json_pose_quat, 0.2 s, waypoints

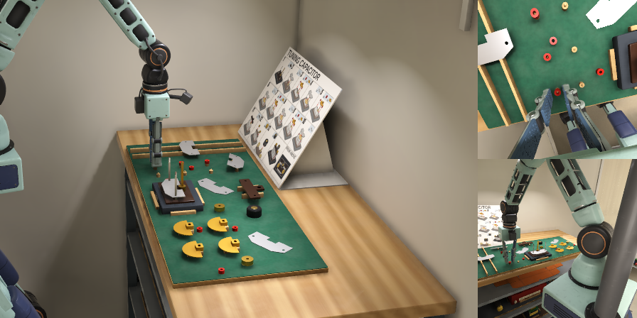R 475 34 48, 0 0 -100, -22 -98 0, 23. Base. Camera -244 -1776 851, 44 81 -38, 89 -46 3
{"arm": {"position": [0.475, 0.034, 0.048], "rotation": [0.001, -0.994, 0.111, -0.001], "gripper": 0.023}, "base": [0.000, 0.000, 0.000]}

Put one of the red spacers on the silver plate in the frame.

{"arm": {"position": [0.474, 0.033, 0.043], "rotation": [0.001, -0.994, 0.112, 0.000]}}
